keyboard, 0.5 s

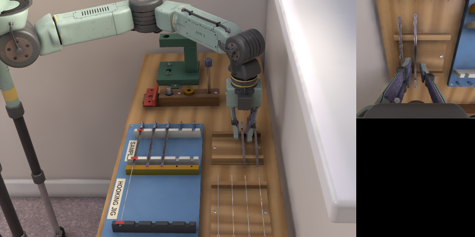R 121 750 962, 0 100 0, -100 0 7, 20. Camera 785, -4 59 81, 100 6 0

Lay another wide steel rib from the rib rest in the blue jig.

> d1 f13
